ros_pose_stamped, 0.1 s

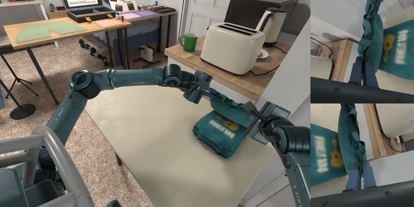R 688 -67 175, 71 53 -47, 55 2 84, 7. L 675 70 178, 74 -48 -46, -54 -2 -84, 5. Base. Camera 176 -127 553, 50 55 -67, 75 -66 3
right_pose: {position: {x: 0.6877, y: -0.0671, z: 0.1750}, orientation: {x: 0.502, y: 0.696, z: 0.490, w: 0.154}}
right_gripper: {position: 0.0071}
left_pose: {position: {x: 0.6746, y: 0.0699, z: 0.1777}, orientation: {x: -0.522, y: 0.678, z: -0.489, w: 0.170}}
left_gripper: {position: 0.0051}
base: {forward: 0.0000, left: 0.0000, turn_left: 0.000}

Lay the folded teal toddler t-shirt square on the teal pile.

right_pose: {position: {x: 0.6756, y: -0.0691, z: 0.1659}, orientation: {x: 0.497, y: 0.698, z: 0.492, w: 0.156}}
right_gripper: {position: 0.0045}
left_pose: {position: {x: 0.6630, y: 0.0687, z: 0.1687}, orientation: {x: -0.522, y: 0.678, z: -0.489, w: 0.171}}
left_gripper: {position: 0.0000}
